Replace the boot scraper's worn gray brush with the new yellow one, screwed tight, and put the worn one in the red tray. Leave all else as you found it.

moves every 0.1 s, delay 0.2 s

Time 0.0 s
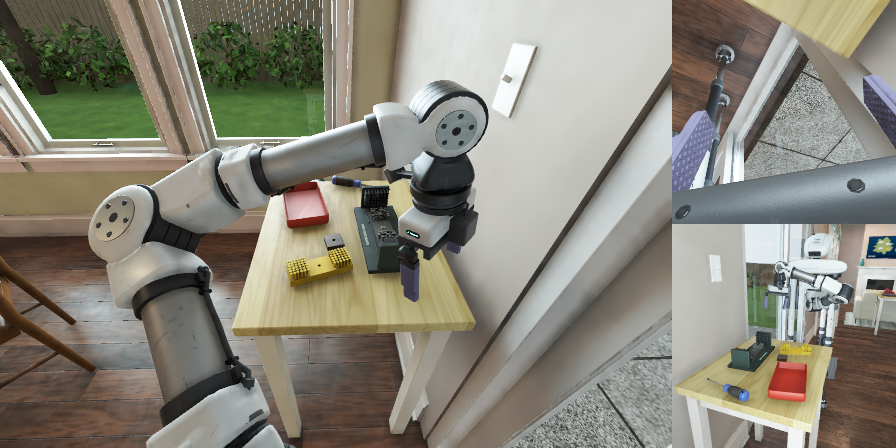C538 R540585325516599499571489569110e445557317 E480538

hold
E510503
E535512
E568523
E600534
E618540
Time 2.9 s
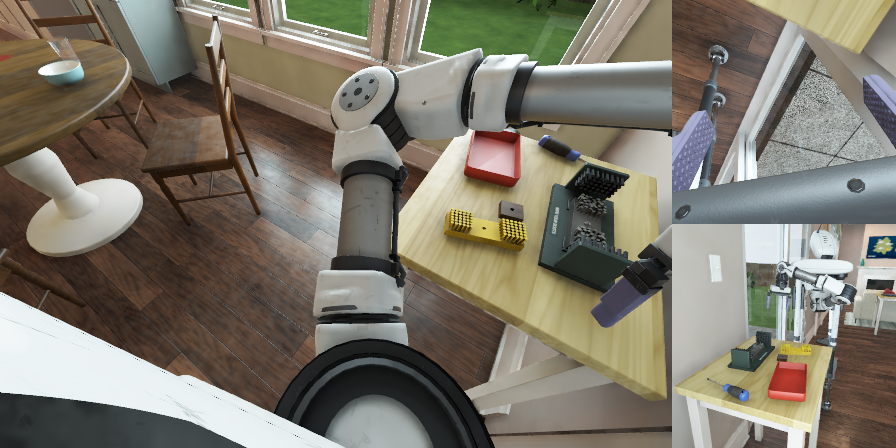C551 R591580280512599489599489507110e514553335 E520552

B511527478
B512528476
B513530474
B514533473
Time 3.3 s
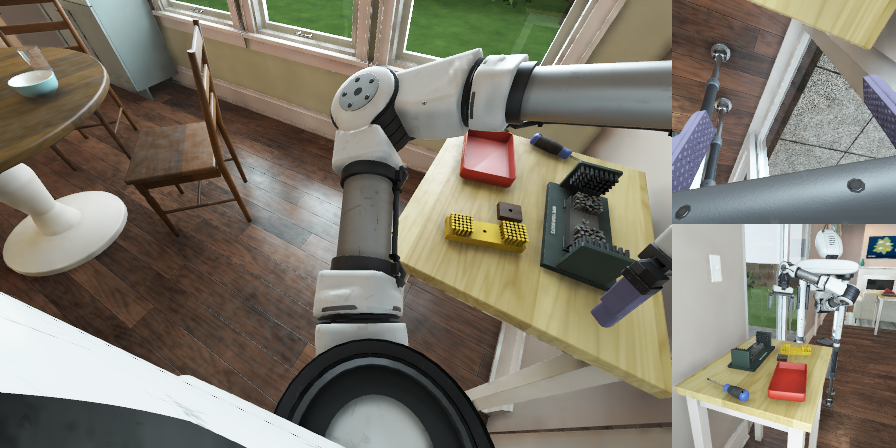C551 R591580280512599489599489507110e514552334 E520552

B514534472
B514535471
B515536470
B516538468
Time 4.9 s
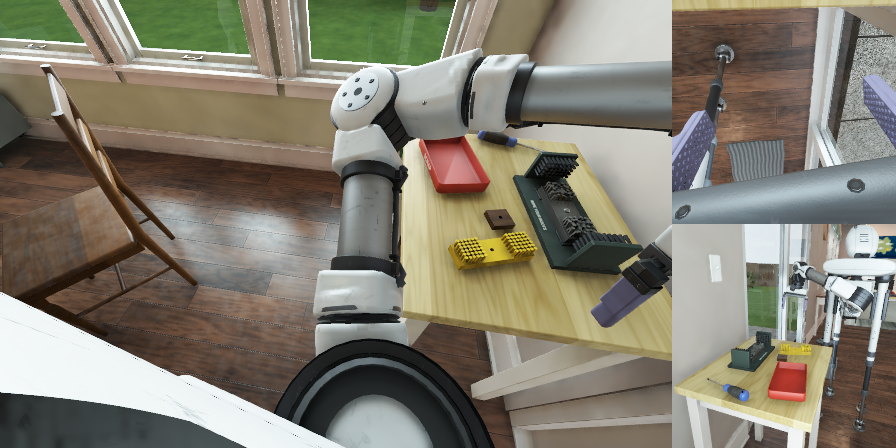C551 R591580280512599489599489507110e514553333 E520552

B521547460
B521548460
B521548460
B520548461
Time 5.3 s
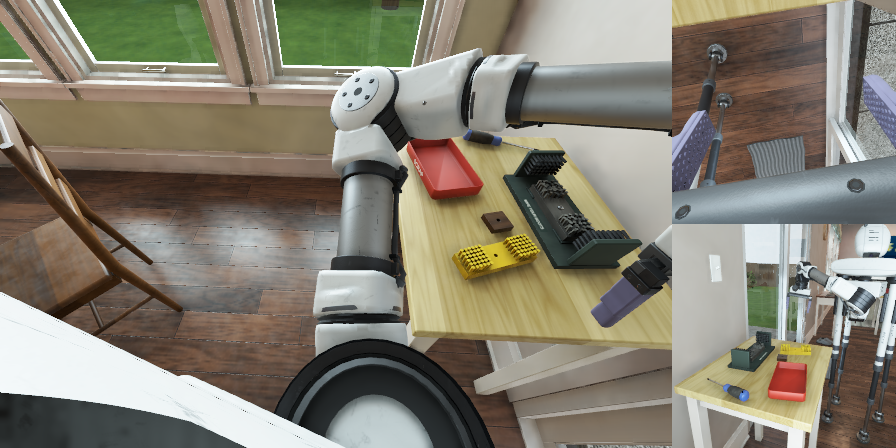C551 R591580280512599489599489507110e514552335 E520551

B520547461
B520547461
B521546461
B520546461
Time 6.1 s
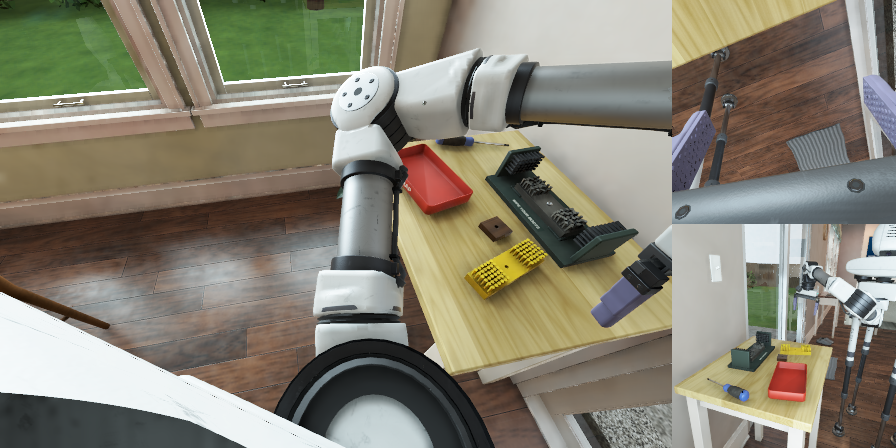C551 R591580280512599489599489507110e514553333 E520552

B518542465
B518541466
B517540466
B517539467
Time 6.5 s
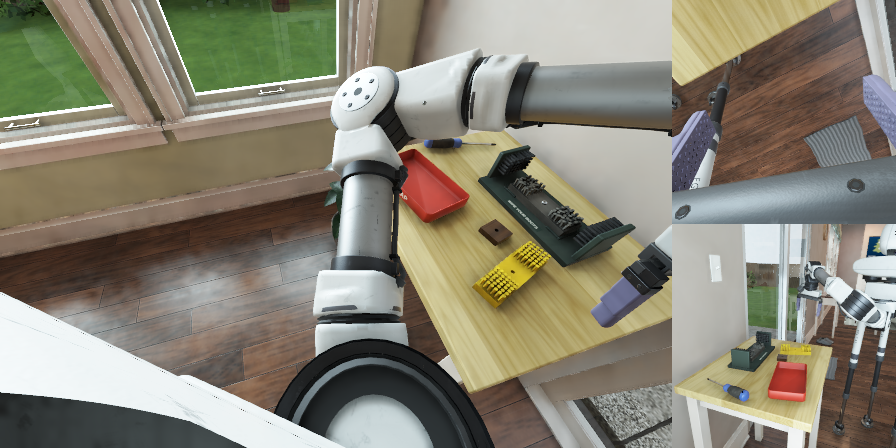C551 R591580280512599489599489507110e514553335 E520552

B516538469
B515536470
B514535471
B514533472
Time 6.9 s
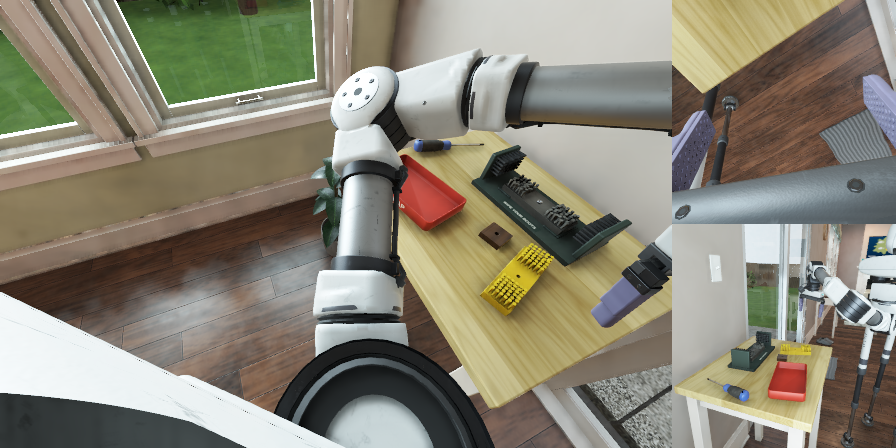C552 R591580280512599489599489507110e514552334 E520552

B514532474
B513530475
B512528477
B511526478
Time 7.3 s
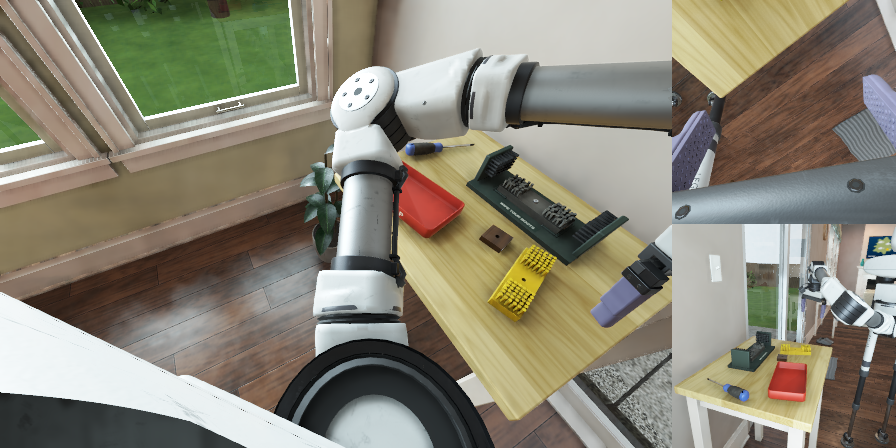C552 R591580280512599489599489507110e514552335 E520552

B510525480
B509523481
B508521482
B508519484
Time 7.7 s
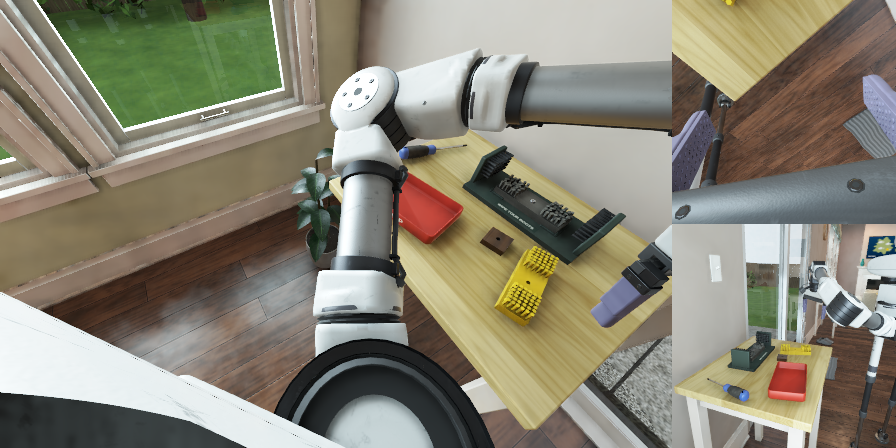C552 R591580280512599489599489507110e514552335 E520552

B507517486
B506515488
B505513489
B504511491
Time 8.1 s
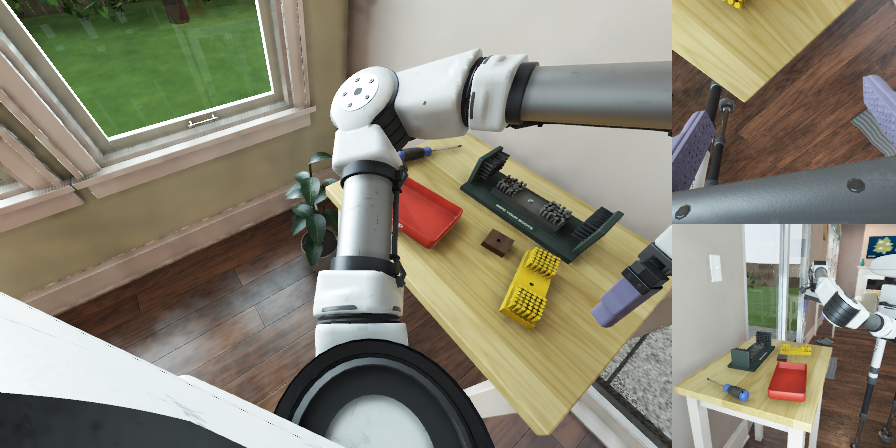C552 R591580280512599489599489507110e514553335 E520552

B503509493
B503506495
B502504497
hold
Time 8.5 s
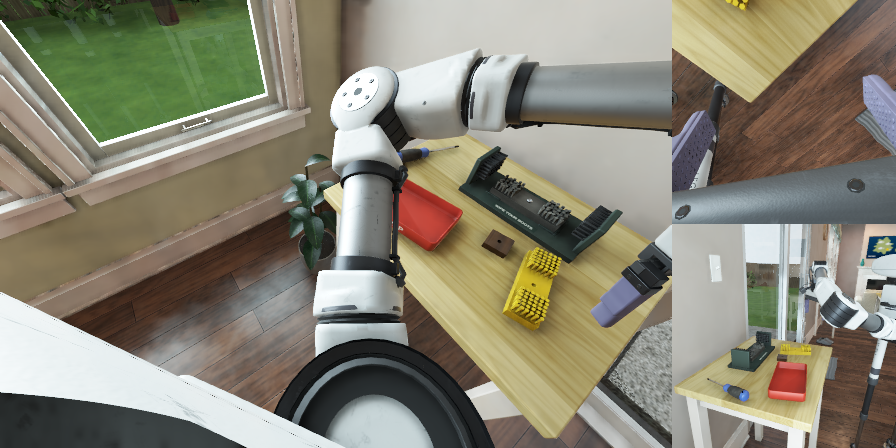C551 R591580280512599489599489507110e515553335 E520552

hold
hold
hold
hold
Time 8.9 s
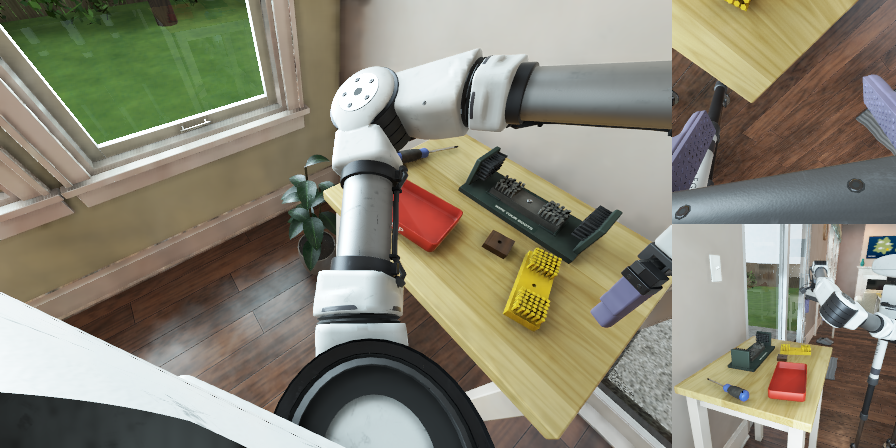C551 R591580280512599489599489507110e514553335 E520552

hold
E487496
E461486
E427473
E400462
E390457
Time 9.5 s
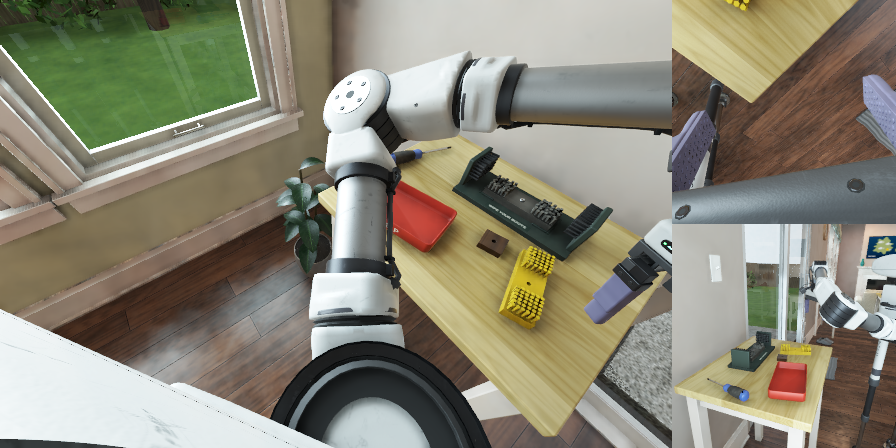C551 R589581284513599489599489512110e510553335 E517551

E400461
E430473
hold
hold
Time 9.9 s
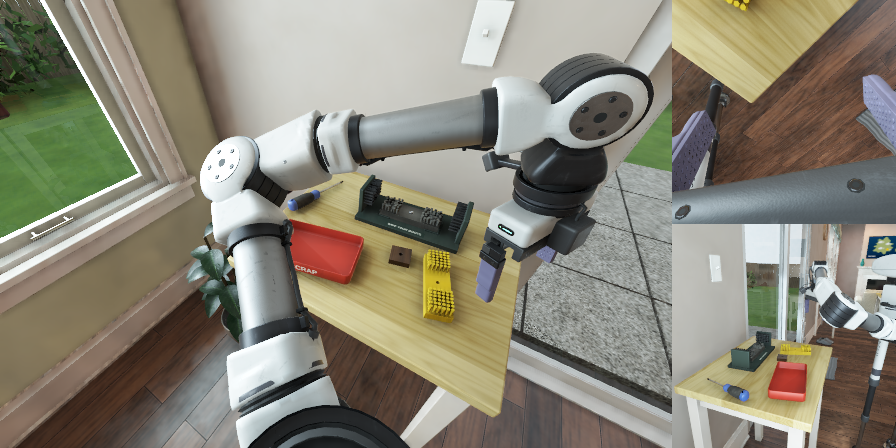C541 R560584314516599495585489551110e467556328 E493541

hold
hold
hold
hold
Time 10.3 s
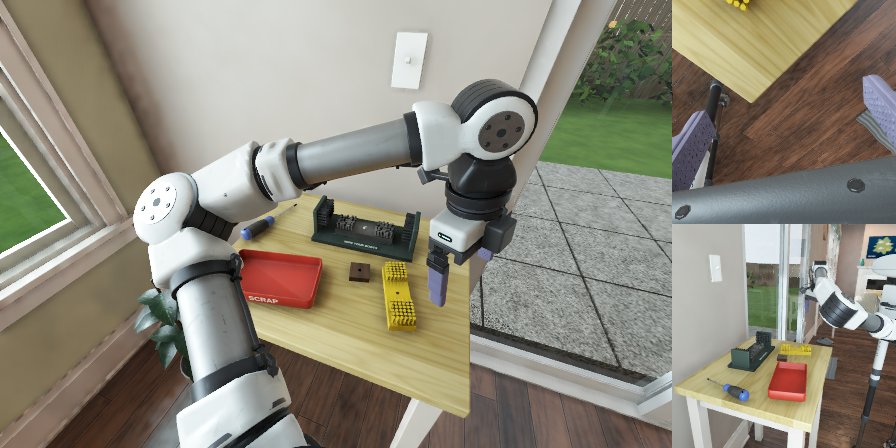C538 R549584321516599497578489562110e455557322 E486538

R496498504501499500500
R490496510503498501500
R480491520506497502500
R471487528508495503500
R462483536511494504500
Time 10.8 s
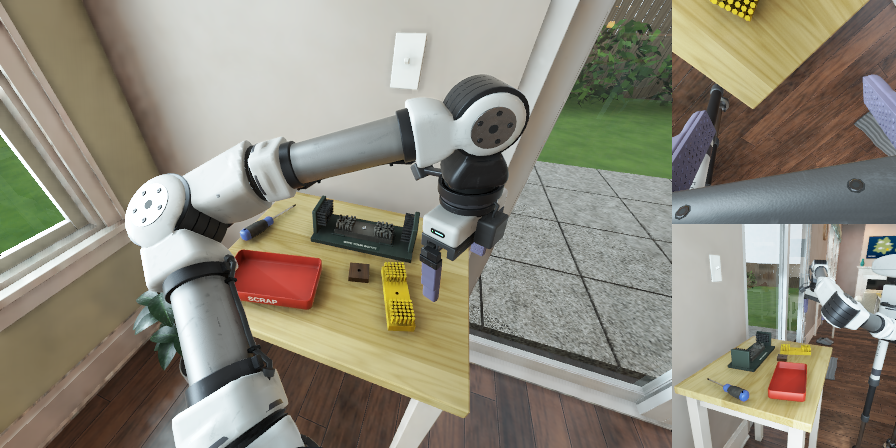C538 R546583323515599501577488563110e453556321 E486538

R458481541512493504500
R460482539512493503500
R466485533510494502500
R476489524508496502500
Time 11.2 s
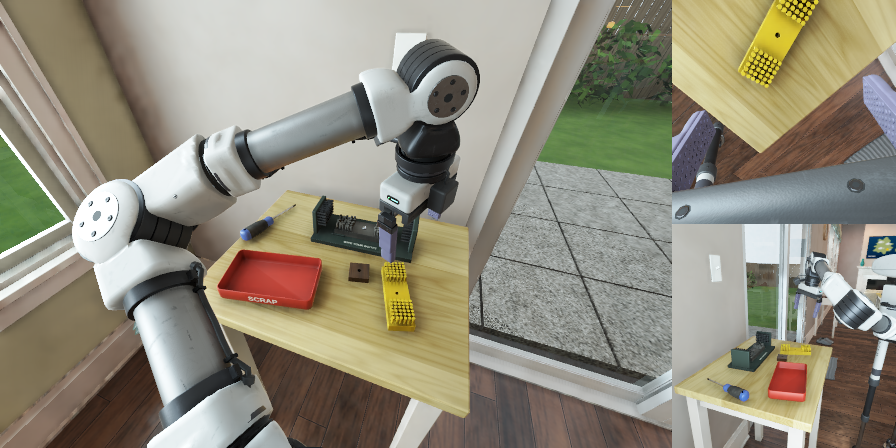C538 R528575341509598519571480568110e442554312 E486538

R485493515505497502500
R493497507
hold
hold
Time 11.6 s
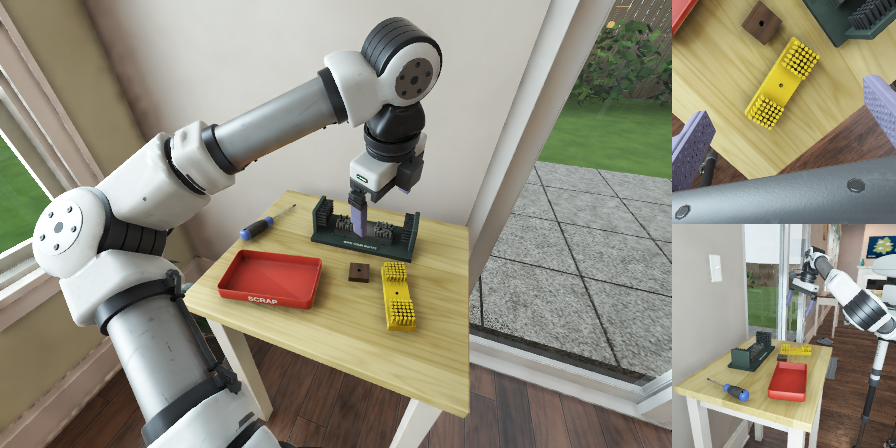C538 R521572348506596526568476569110e439554309 E486538

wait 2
R496502503500497499500e495499495
R490505506500494497494e490499489
R480510512500488495500
R471514518500483493487
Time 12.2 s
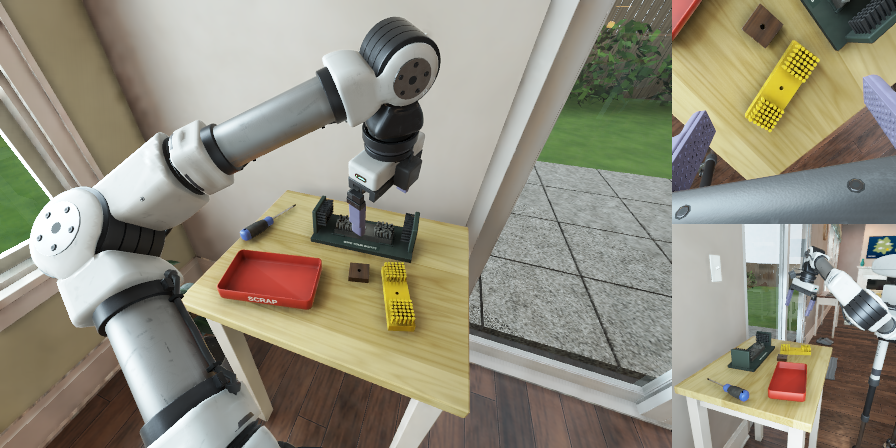C538 R520573348506596527566476571110e437553307 E486538

R461518524499478491500
R455522527498474489480
R453523529498472488500
R453523529498472488492
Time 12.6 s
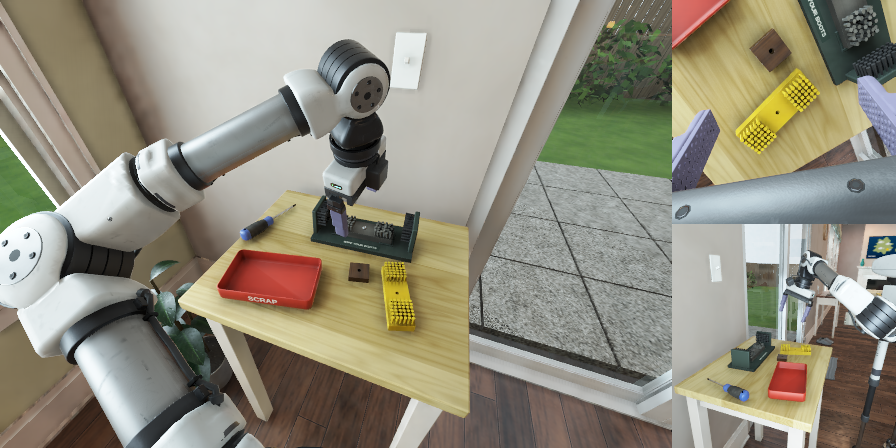C538 R509578355509596528547471584097e430558302 E486538

R453522529498472488500
R452523529498473488493
R452523530497473488500
R453523530497473488493
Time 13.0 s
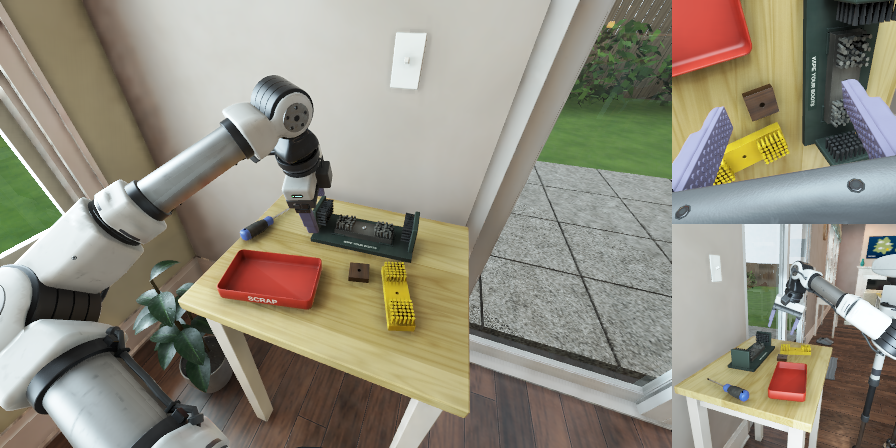C538 R489588367514594529504470595082e421569293 E486538

R453523529496473488500
R452523529496472488493
R453523529496473487500
R454522528496474487496
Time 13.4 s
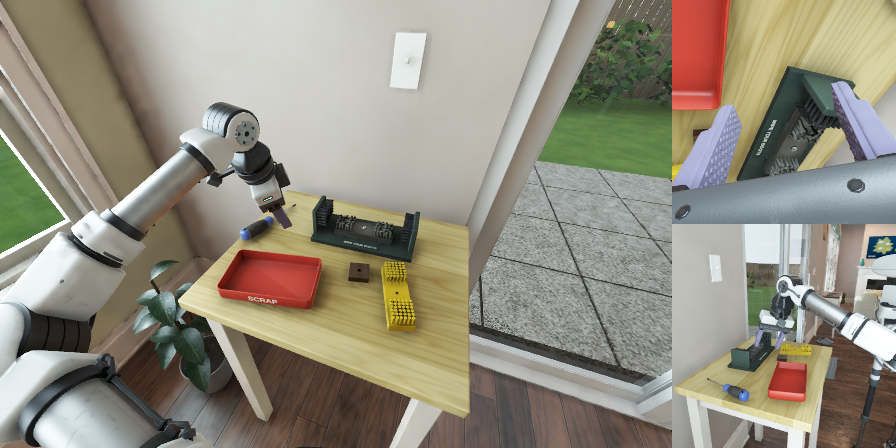C538 R469597379519593531462478590068e417577289 E486538

R459520525496477489500
R466517521496480491500
R477511516498486494500
R486506509499491496500
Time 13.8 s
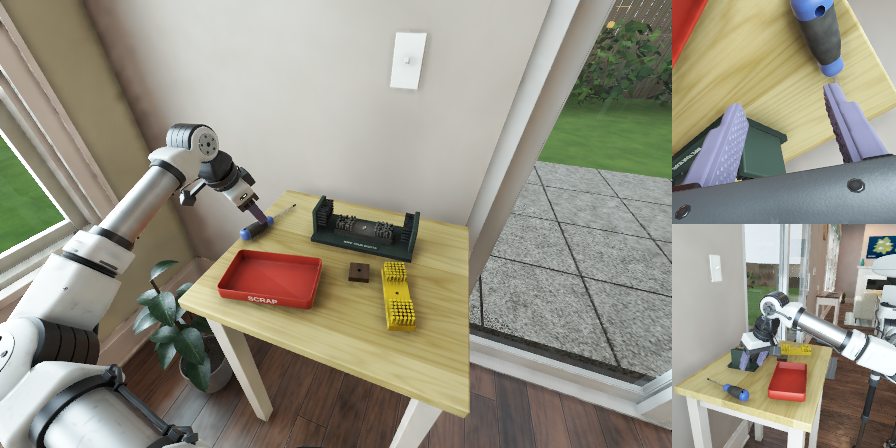C538 R450607391524591533429493570057e417584289 E486538

R494503504
R498501501500499500497
R500500501500500500497
hold
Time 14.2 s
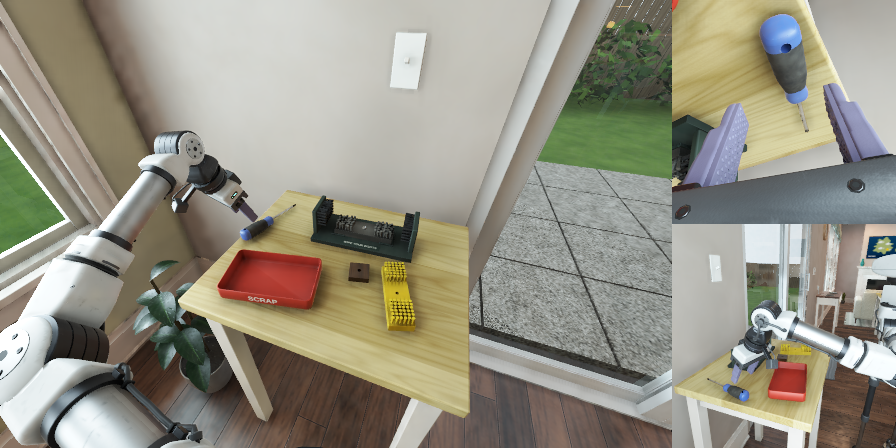C538 R443610395525591534419500559057e418585290 E486538

hold
R500500500500500500497
hold
hold
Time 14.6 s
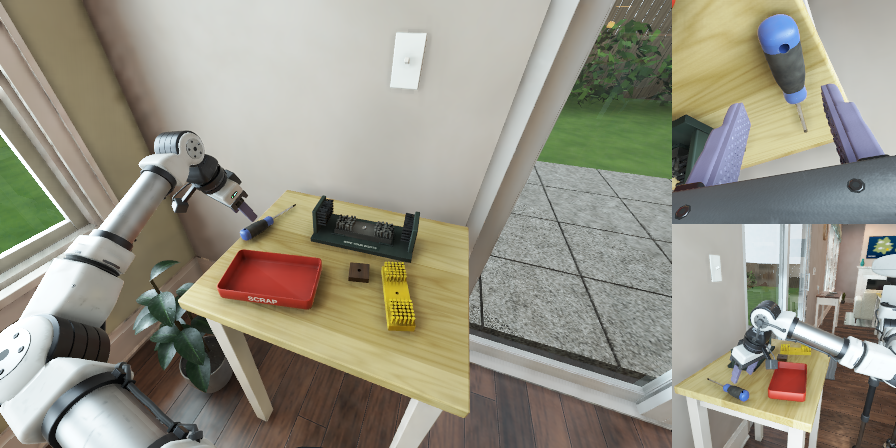C538 R443610395525591534419500559054e418585290 E486538

R501506502
R502515505e502511503
R502527508
R502534509
R501534506
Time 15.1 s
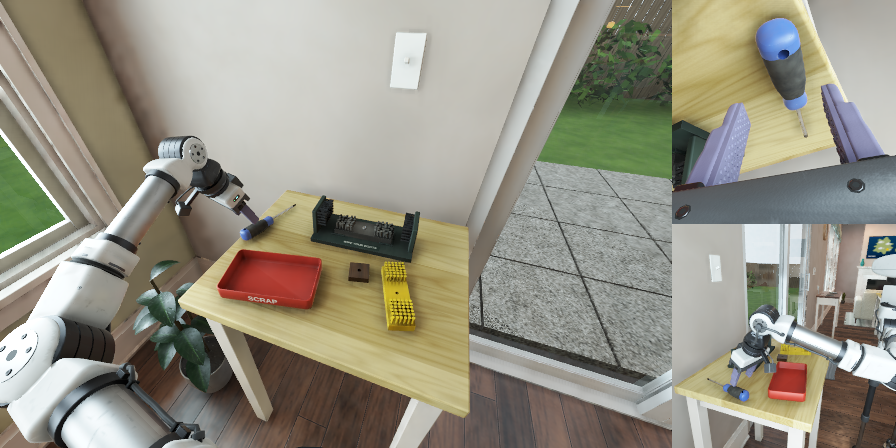C538 R444616397525590534419500559054e418589292 E486538

R500529503
R500521500
R500513500
R500507499
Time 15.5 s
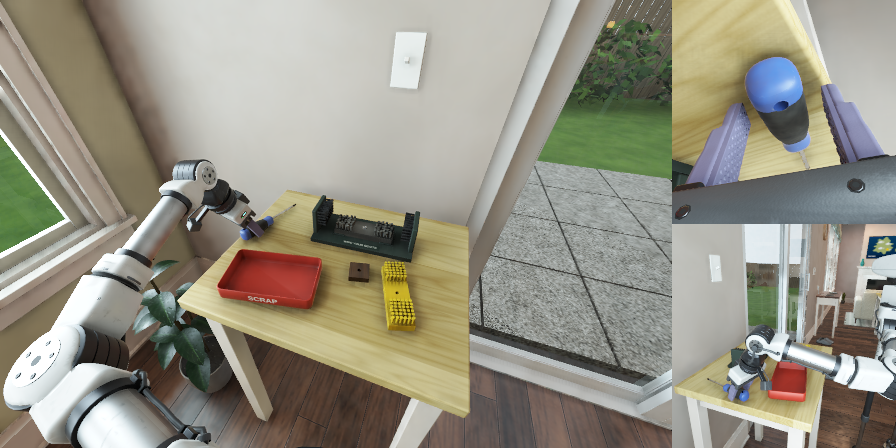C538 R444628399525590534419500559054e419595291 E486538

hold
hold
R500501500
R500499500499500501460
R500499500500500501460
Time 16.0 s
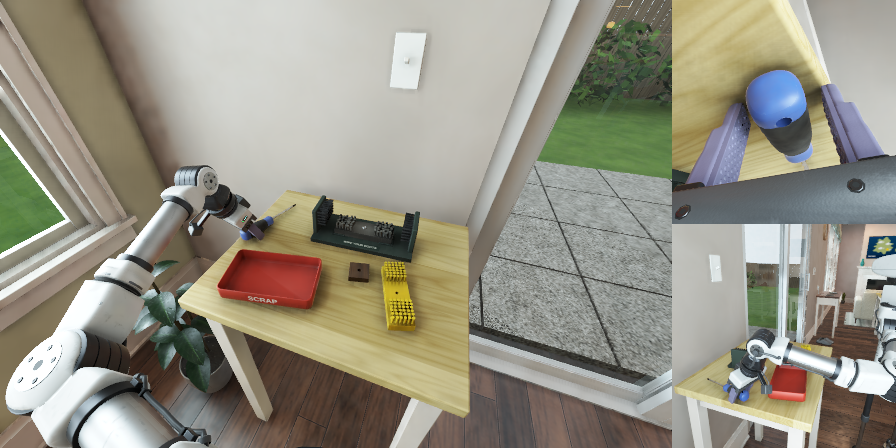C538 R444629399526590535419500559054e419596291 E486538

R500499500500500500460
R500499500500500500500
hold
R500499500500500500460
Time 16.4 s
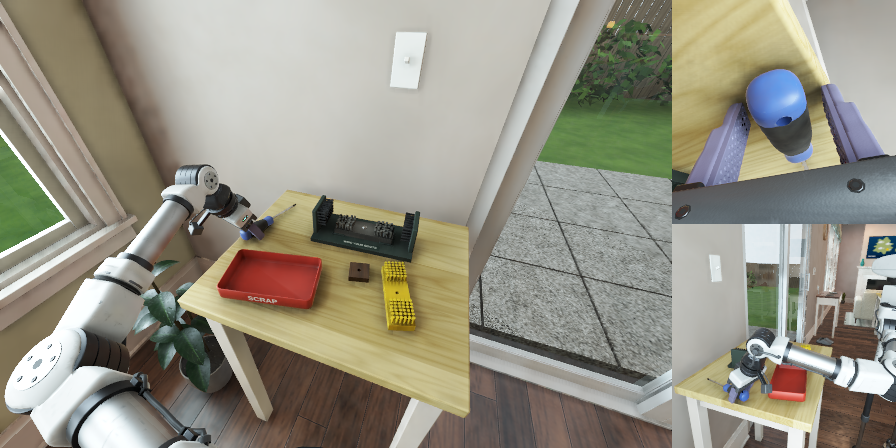C538 R444629399525591534419500559054e419595291 E486538

hold
R500500500
hold
hold
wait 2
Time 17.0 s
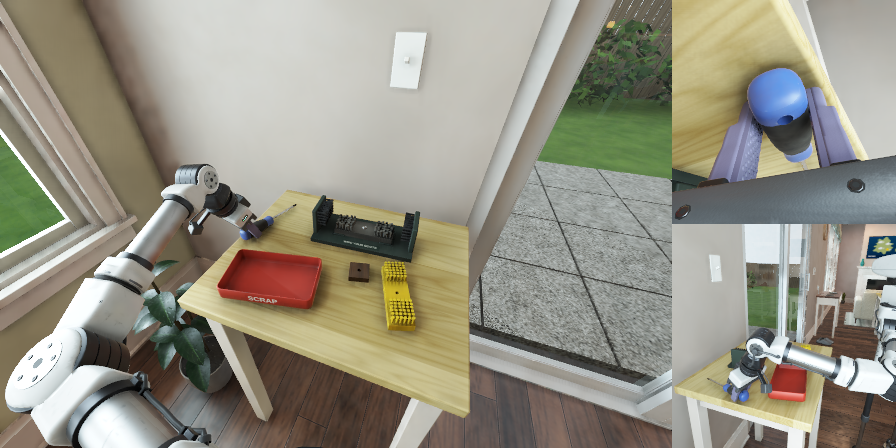C538 R444629399525591534419500559033e419595291 E486538

R500493500500500500508
R501485499
R505472496
R511462492499499501500
R520456485497498501500
R529456478495498501500
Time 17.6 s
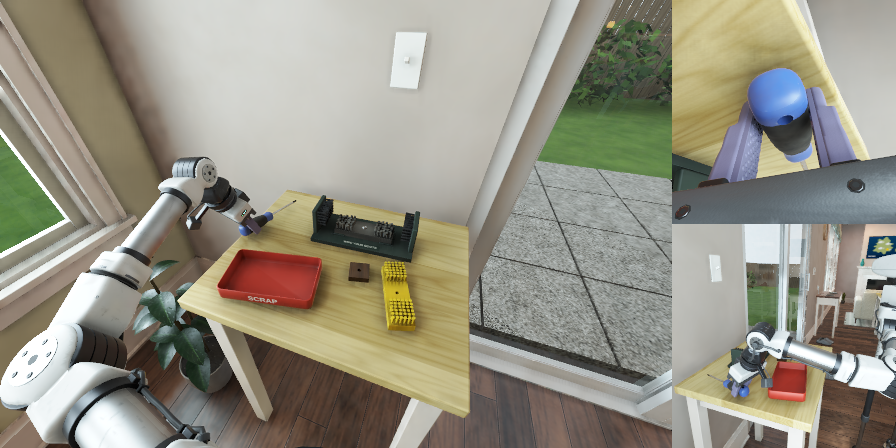C538 R445623398525591534419500559033e419592292 E486538

R534457474494498501500
R535458473494497502500
R537461472494497502500e505475505
R539465470493496502500e507473506
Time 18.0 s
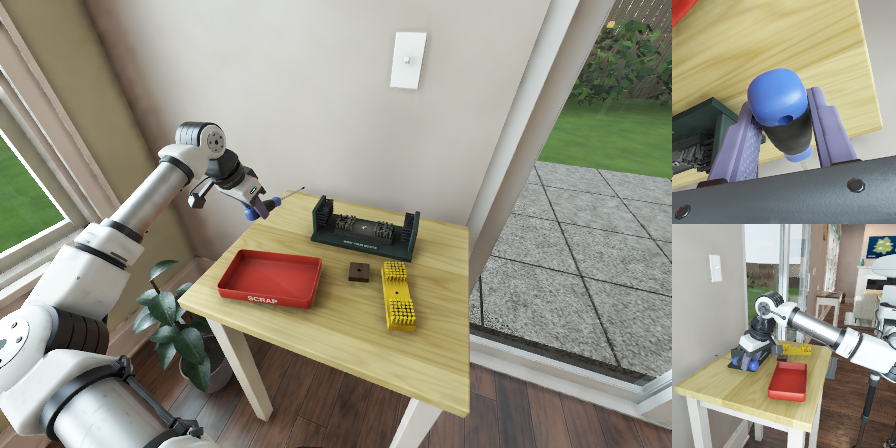C538 R457602389521593529417502556034e419577292 E486538

R542472468491495503500e509472507
R545480465490494504500
R547491464488494505500e514465507
R547502463487493506500e516463507
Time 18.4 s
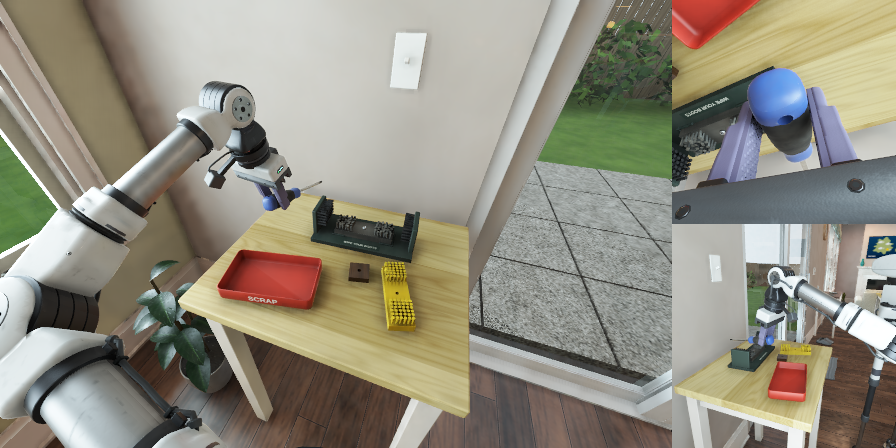C538 R474589376515597520413504550034e422566294 E486538

R546512463486492507500
R543518464486491507500
R537519469487492507500
R531516474490493506500
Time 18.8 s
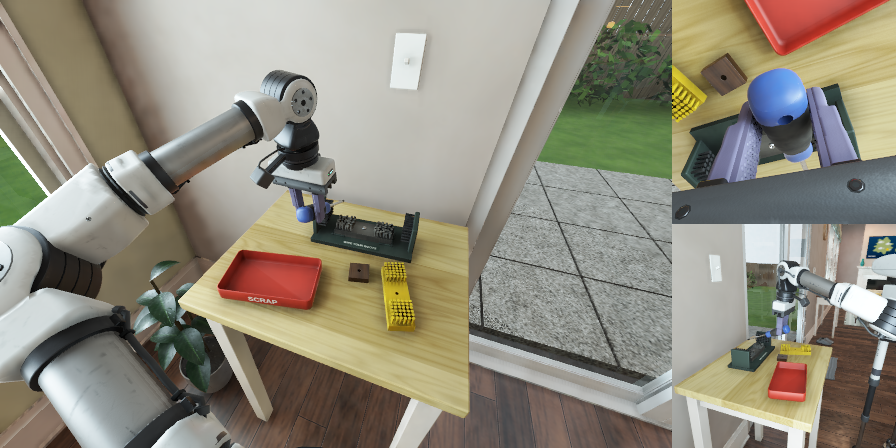C538 R493591360504600502408503539034e429554299 E486538

R522511482493495504500
R513507489496497502500
R506503495498499501500
hold
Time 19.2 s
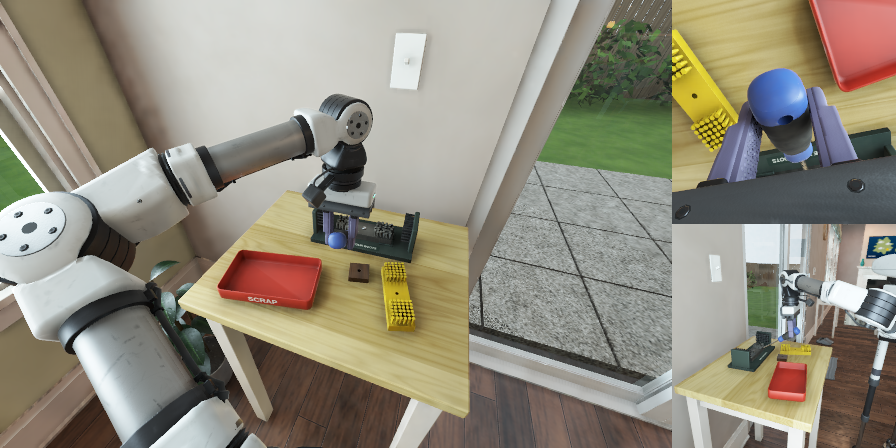C538 R505597351497599489405500530034e435552304 E486538

hold
hold
R501507504
R502512508
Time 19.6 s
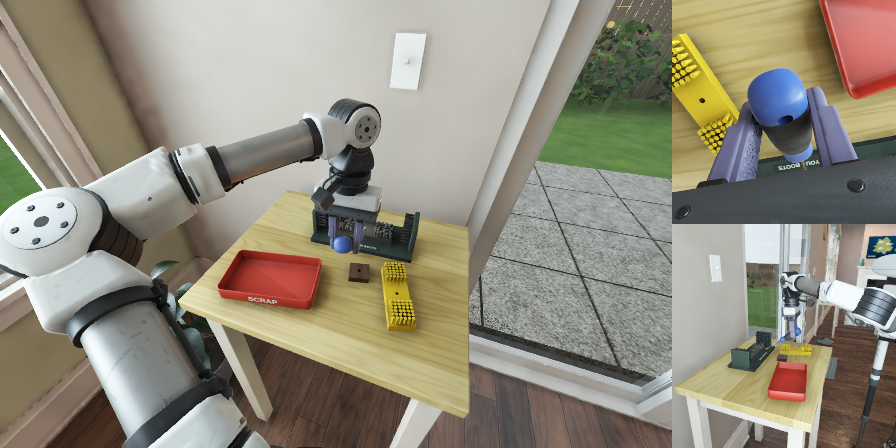C538 R506597350496599488405500530034e436551305 E486538

R504512513
R506505518501500499500
R508493521503500499500
R508482523503500499500
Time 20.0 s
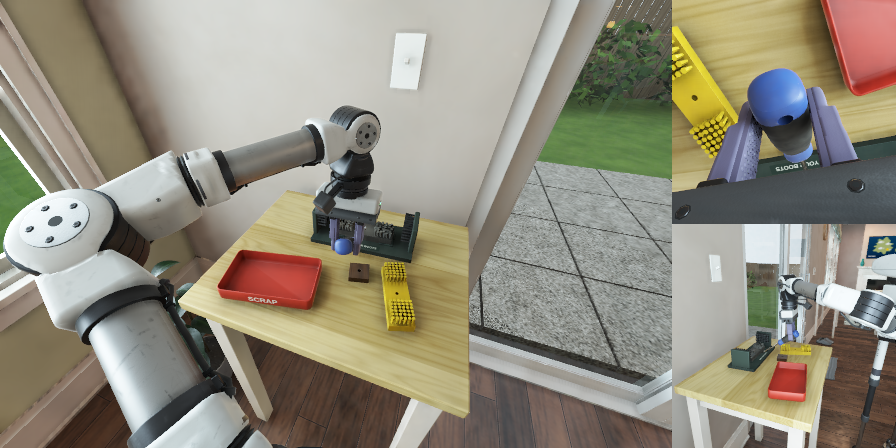C538 R507601354496599488405500530034e438553308 E486538

R508478526504500499500
R508479526504500499500
R509481527503500499500
R509483529503500499500
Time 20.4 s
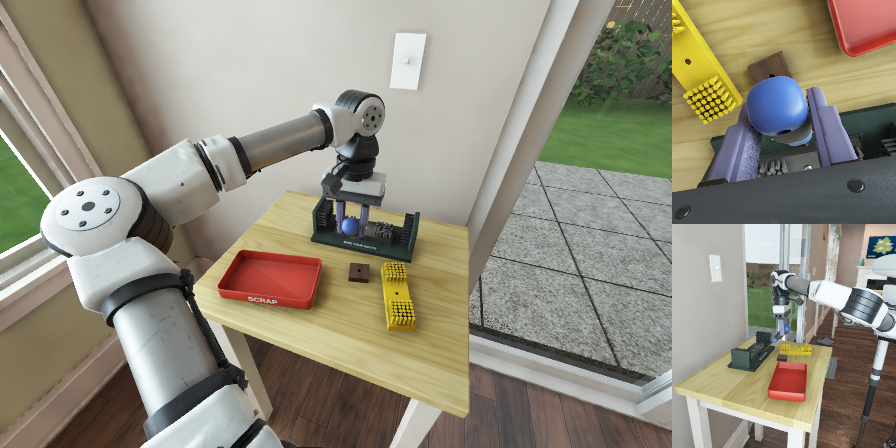C538 R510596363498600491405500530033e442551311 E486538

R510487530504500499500
R510489531
R510493532504500499500
R510496532504500499500
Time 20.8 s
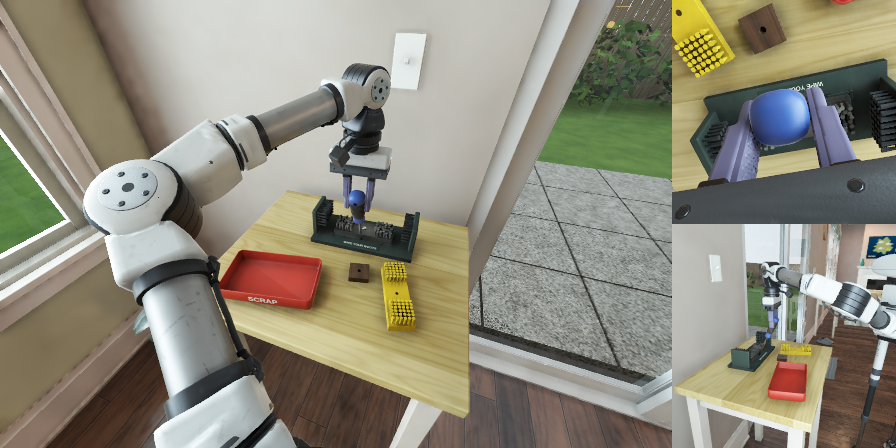C538 R514588376499600496405500530033e453549318 E486538

R508499527
R507502521502500500500
R504503512502500500500
R501503505
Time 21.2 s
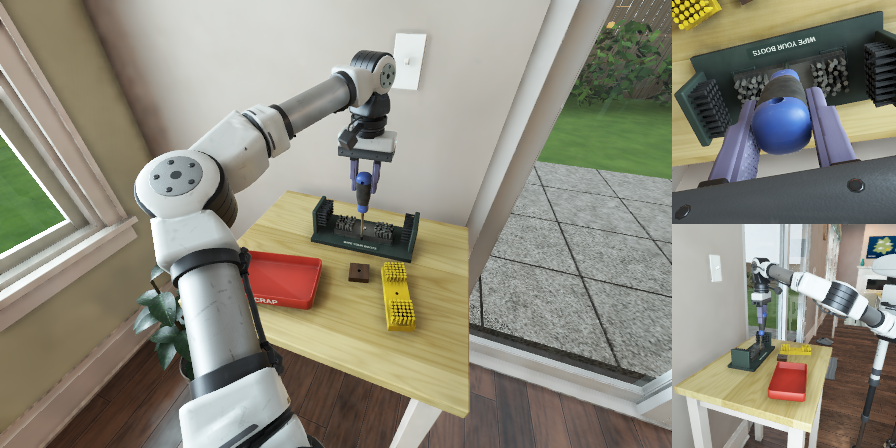C538 R517586387500600499405500530033e460549322 E486538

hold
hold
R499498499501503500507
R499493497501508500500
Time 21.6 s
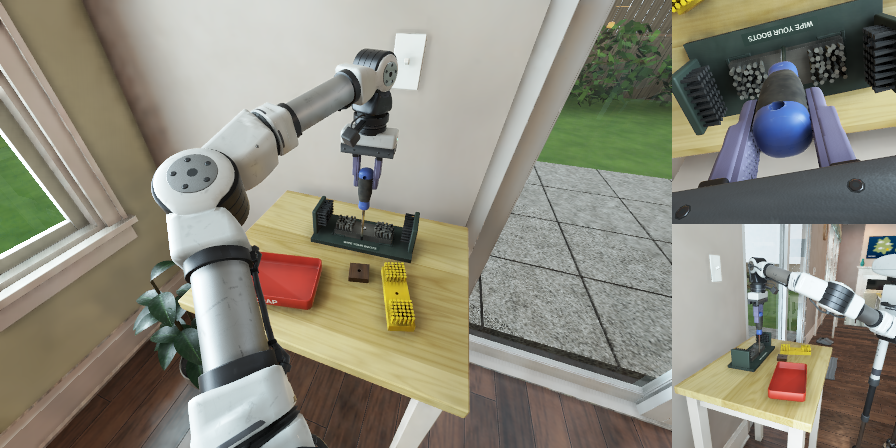C538 R518586390500600500405500530033e462549323 E486538

R499486497500521500500
R499483499500536500500
R500484501500547500500
R501487502500552501500
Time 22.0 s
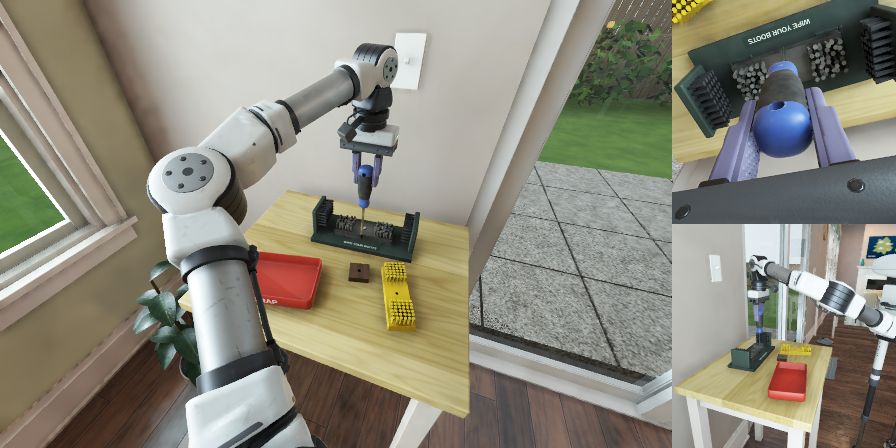C538 R518582389500600500413500550032e463548323 E486538

R502492503500555501500
R502497504500555501500
R501500505500555500500
R501501506500555500500
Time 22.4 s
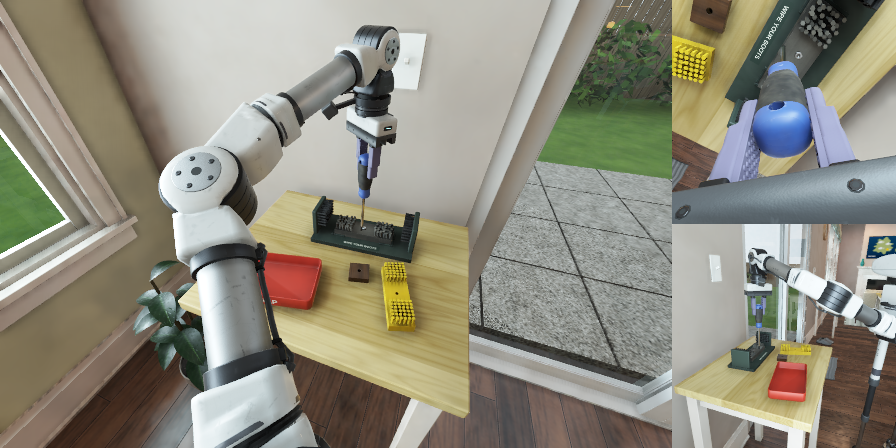C538 R518577390500600500471500596032e465550325 E486538

R501501505500555501500
R502501505500555501500
R503500505500556500500
R502501506500556500500
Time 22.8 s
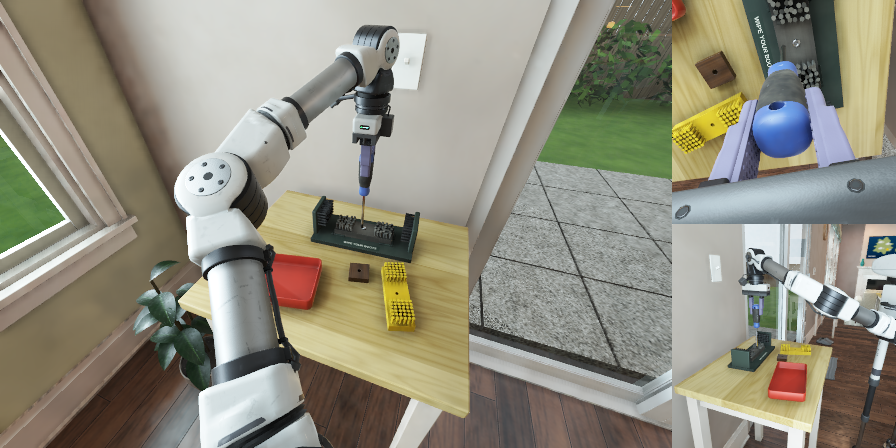C538 R519577392500600500548500588032e468552327 E486538

R501501505500555501500e506498501
R501500505501554501500e505496500
R501499505501552500500e505499502
R502501505500547500500e505502502
